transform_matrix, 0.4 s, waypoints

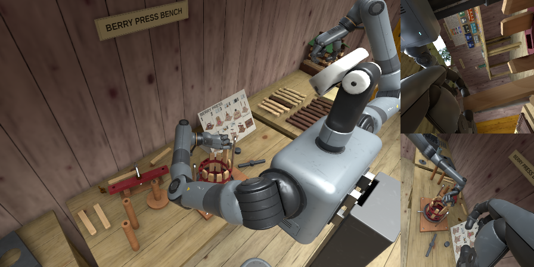R 305 -441 643, 1 0 -100, 62 78 0, 16, tips 17 24 107, 26 69 109, 6 44 75, -13 41 67. L 490 -123 281, -1 -95 -31, 97 7 -23, 10, tips 17 -27 108, 25 -63 109, 6 -45 63, -14 -43 56. Base. Camera -62 521 1057, 57 -49 -66, -66 -75 -1
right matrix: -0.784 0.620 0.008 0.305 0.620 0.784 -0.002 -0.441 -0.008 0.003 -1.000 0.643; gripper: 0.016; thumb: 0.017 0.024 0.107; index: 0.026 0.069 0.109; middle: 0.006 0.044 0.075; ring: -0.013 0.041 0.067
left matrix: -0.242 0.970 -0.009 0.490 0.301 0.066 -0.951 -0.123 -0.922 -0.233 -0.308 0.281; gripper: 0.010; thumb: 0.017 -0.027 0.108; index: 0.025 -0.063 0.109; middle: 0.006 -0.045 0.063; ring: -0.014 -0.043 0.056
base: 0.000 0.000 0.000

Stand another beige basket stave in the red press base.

right matrix: -0.784 0.620 0.008 0.305 0.620 0.784 -0.003 -0.441 -0.008 0.003 -1.000 0.643; index: 0.026 0.068 0.109; ring: -0.013 0.041 0.066
left matrix: -0.166 0.985 -0.043 0.481 0.280 0.005 -0.960 -0.118 -0.946 -0.172 -0.276 0.259; gripper: 0.000; thumb: 0.020 -0.042 0.102; index: 0.024 -0.048 0.101; ring: -0.013 -0.043 0.056
